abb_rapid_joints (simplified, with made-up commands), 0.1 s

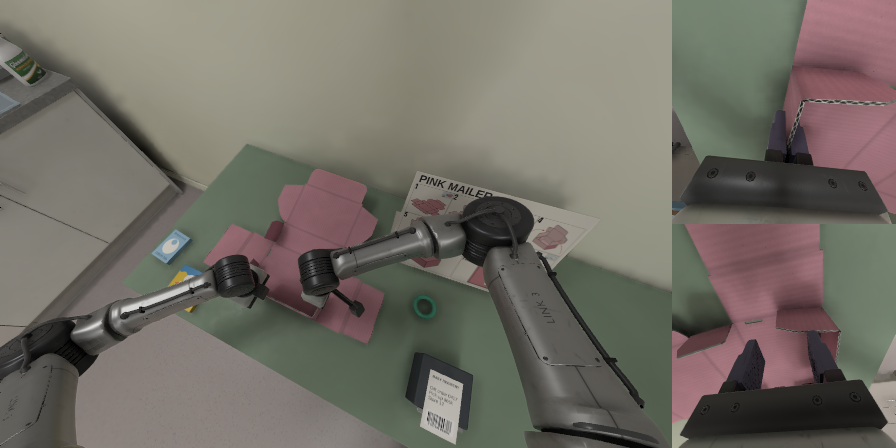R joints 77 11 -105 113 72 -78 39, 346 37 102, -1 1 -100, -91 41 2, 54. L joints 38 52 -69 124 53 -88 -48, 356 226 46, 0 0 -100, 91 -41 0, 2. Torso joints 361. Base. Head 0 62. Camera 224 0 712, 47 0 -88, 0 -100 0
T_ROB_R: MoveAbsJ [77.1,11.4,-105.4,112.7,71.9,-78.4,39.1], v10, fine, tool0;
T_ROB_R: g_MoveTo 53.9;
T_ROB_L: MoveAbsJ [37.7,52.4,-68.7,124.2,52.8,-88.3,-47.9], v10, fine, tool0;
T_ROB_L: g_MoveTo 2.3;
Set_torso [361.3];
Set_base [0.0,0.0,0.0];
Set_head [0.1,61.9];

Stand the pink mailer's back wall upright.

T_ROB_R: MoveAbsJ [79.5,15.1,-103.0,110.4,76.8,-77.7,32.0], v300, fine, tool0;
T_ROB_R: g_MoveTo 86.8;
T_ROB_L: MoveAbsJ [37.7,52.4,-68.9,124.2,52.7,-88.1,-48.4], v10, fine, tool0;
T_ROB_L: g_MoveTo 0.5;
Set_base [-0.1,0.0,0.0];
Set_head [0.3,61.9];
